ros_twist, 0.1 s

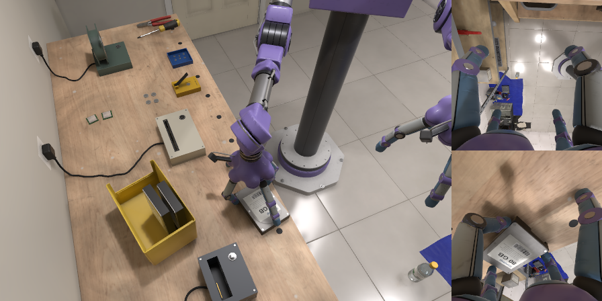R 792 -266 902, 6 6 -100, -70 72 0, 96, tips 0 -57 178, 126 0 172, 0 59 178, -128 0 171. L 780 132 1177, 0 2 -100, -15 -99 -2, 195, tips 0 110 179, 110 0 179, 0 -110 179, -110 0 179. Camera 1273 -240 1787, -57 -12 -81, -20 98 -1

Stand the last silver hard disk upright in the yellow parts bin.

right_twist: {linear: {x: 0.000, y: 0.000, z: 0.000}, angular: {x: 0.00, y: 0.00, z: 0.00}}
right_gripper: {position: 0.080}
right_thumb: {thumb_x: 0.000, thumb_y: 0.016, thumb_z: 0.000}
right_index: {index_x: -0.019, index_y: 0.000, index_z: 0.009}
right_middle: {middle_x: 0.000, middle_y: -0.030, middle_z: -0.010}
right_ring: {ring_x: 0.028, ring_y: 0.000, ring_z: 0.016}
left_twist: {linear: {x: 0.000, y: 0.000, z: 0.000}, angular: {x: 0.00, y: 0.00, z: 0.00}}
left_gripper: {position: 0.195}
left_thumb: {thumb_x: 0.000, thumb_y: 0.000, thumb_z: 0.000}
left_index: {index_x: 0.000, index_y: 0.000, index_z: 0.000}
left_middle: {middle_x: 0.000, middle_y: 0.000, middle_z: 0.000}
left_ring: {ring_x: 0.000, ring_y: 0.000, ring_z: 0.000}
